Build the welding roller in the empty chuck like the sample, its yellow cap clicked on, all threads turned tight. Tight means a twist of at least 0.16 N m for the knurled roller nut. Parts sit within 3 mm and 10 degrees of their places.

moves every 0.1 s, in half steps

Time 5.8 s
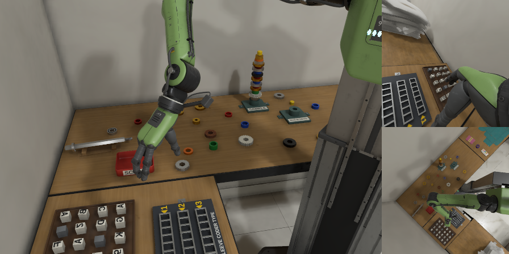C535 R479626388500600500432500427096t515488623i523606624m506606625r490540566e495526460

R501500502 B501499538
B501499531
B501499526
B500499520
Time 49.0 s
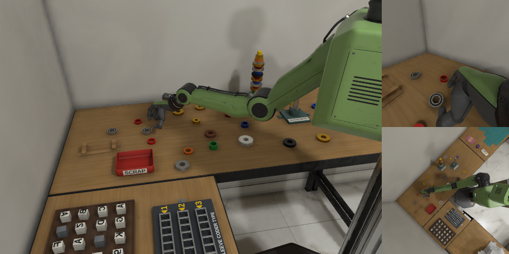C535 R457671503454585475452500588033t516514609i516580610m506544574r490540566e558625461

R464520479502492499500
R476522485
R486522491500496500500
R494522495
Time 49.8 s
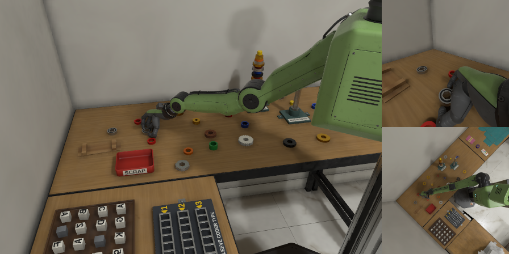C535 R450679499455585473448499585033t516514609i516580610m506544574r490540566e550618462

R500508500500500497500
Ri499500500
Rt500504498i500496498
Rt501512498i501488498
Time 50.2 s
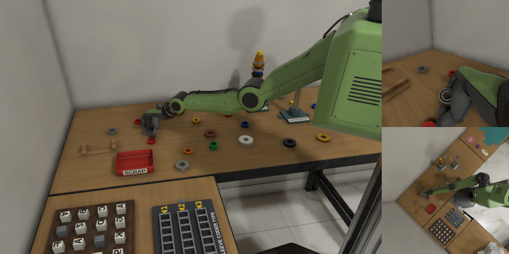C535 R450679499456586473448499585030t516516608i516578609m506543573r490540566e549617463

Rt501512498
Rt501509499i501494499
Rt500499499
Rt500503498i501494497m500500499r500500498
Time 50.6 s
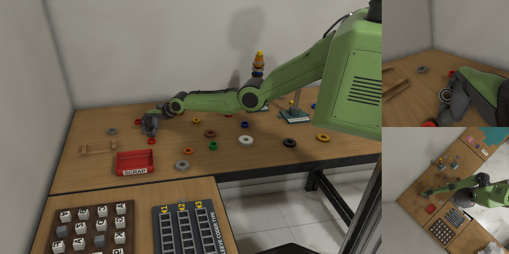C535 R450679500456586473448499585022t517520607i517572608m506544573r490540566e549617463

Rt500507497i502489496m500500497r500500497
Rt501510497i502489495m500500497
Rt501511497i502488496m500500497r500500497
R503504498t501512497m500500497r500500497
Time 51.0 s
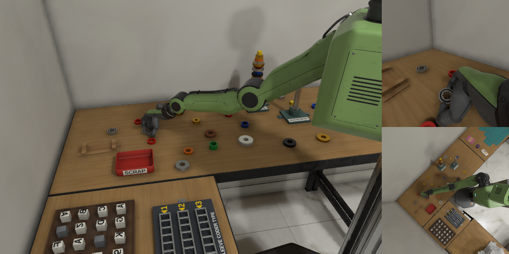C535 R450679500456586473448500585021t517521607i517570608m506544569r490540562e549617463

R503504498500500500500m500500497
R502504499t500512496m500500497r500500497
hold
Rm500500497r500501497
hold
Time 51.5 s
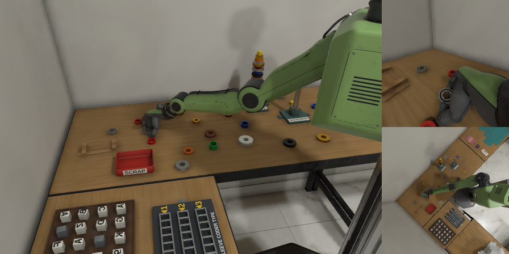C535 R451679499456586474448499585021t517521607i517571608m506544565r490541558e549617463

R502500499e500494500
R502490499m500501498r500501499e500486500
R500478500t500510497i502489496e500476500
R499464498t500506498i501492498r500501499e498466501
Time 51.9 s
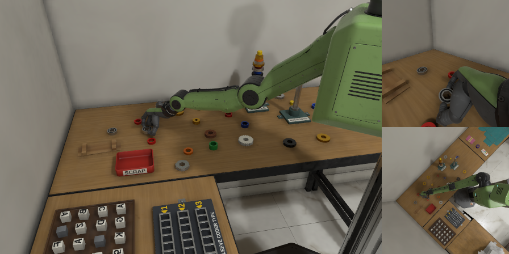C535 R451676499456586473448500585022t517521607i517571608m506545562r490542556e550615463

R500456500t500505498i501494498r499501499e500458500
R500450500i501493498e502460499
R500446500t500507498i501492497e505464496
R500450500i501491497e503464498
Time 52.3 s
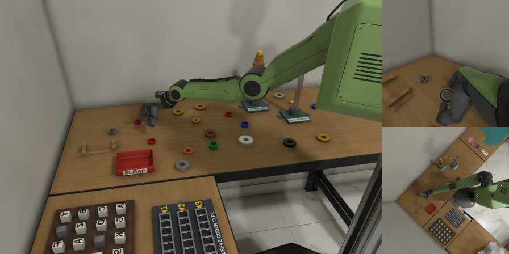C535 R451665499456586473448500585022t517521607i517571608m506545562r489543556e550607462

R502456499t500508497i501490496e502460499
R500458500t500509497e500456500
R500458500t500510497i502489496e500458500
R500458500e500458500
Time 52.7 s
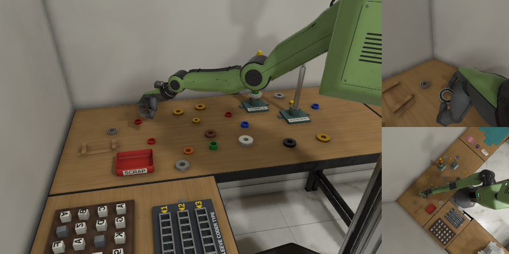C535 R451656499456586473448500585022t517521607i517571608m506545562r489543556e550598462

R500458500t501511496i502488495e500458500
R500460500e500456500
R500458500e500458500
R500458500e500458500
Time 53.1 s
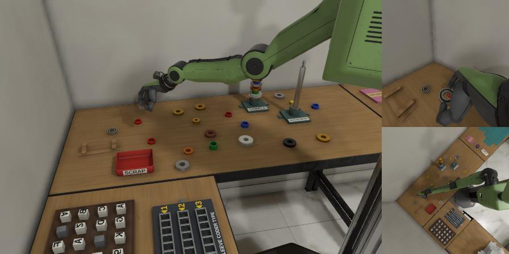C535 R451647499456586473448500585022t517521607i517571608m506545562r489543556e550589462

R500456500e500458500
R500458500e500456500
R502458499e500458500
R500456500e502458499
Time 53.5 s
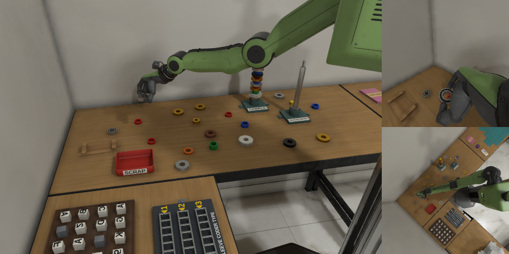C535 R451638499456586473448500585022t517521607i517571608m506545562r489543556e550580462

R499458498e500458500
R499458498e500458500
R500460500e500458500
R500460500e500458500
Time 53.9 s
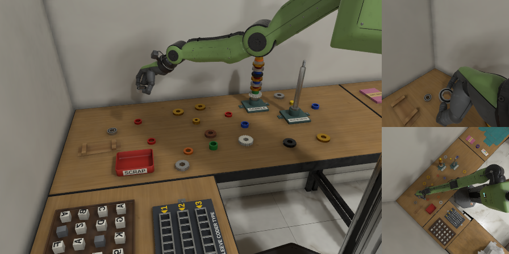C535 R451630499456586473448500585022t517521607i517571608m506545562r489543556e550571462

R500458500e500458500
R500456500e500458500
R502460499e500458500
R502468499e497454502
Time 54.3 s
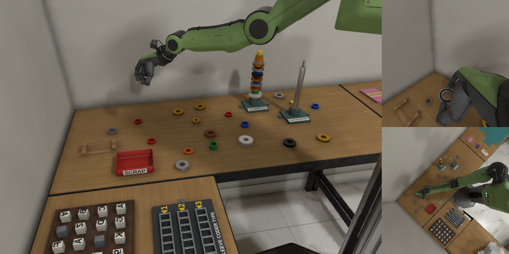C535 R451621499456586473448500585022t517521607i517571608m506545562r489543556e550562462

R500476500e495458504
R500486500e497476502
R500496500
hold
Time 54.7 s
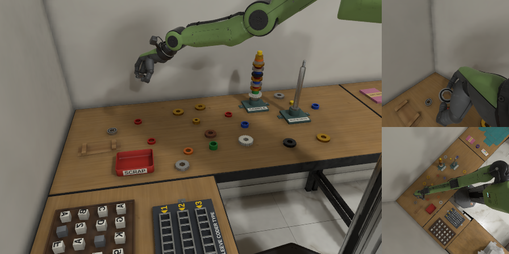C535 R451619499456586473448500585022t517521607i517571608m506545562r489543556e549556463

hold
hold
hold
R516500521511498504500
R533504543522496509500
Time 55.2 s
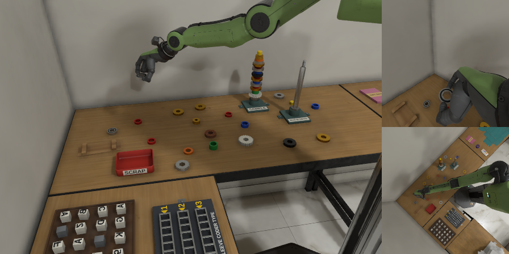C535 R453619503455586478447494584022t517521607i517571608m506545562r489543556e551558463

R548508557530496513500
R551504561535496513500
R558500564537496512500
R560492560538496511500
